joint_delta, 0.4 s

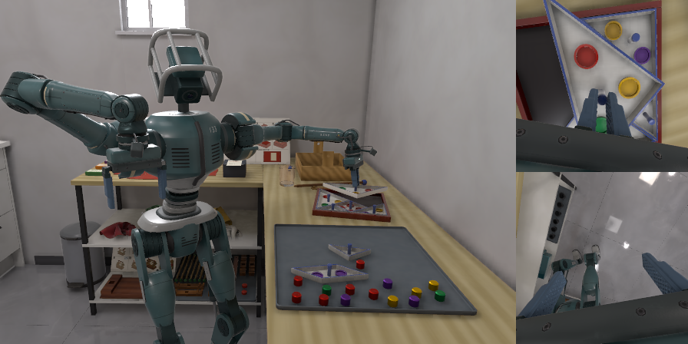R joints -21 128 34 112 -54 83 -141, 383 -291 291, 0 0 -100, 0 -100 0, 110. L joints 101 114 -99 81 -92 80 -12, 222 709 115, 17 6 -98, 35 -94 0, 13. Torso joints 440. Base. Camera 1216 -552 583, -78 57 -26, 59 81 1

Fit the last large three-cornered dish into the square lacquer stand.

R499500499501498498501500 L522513479324521492287487 T501 B500500500
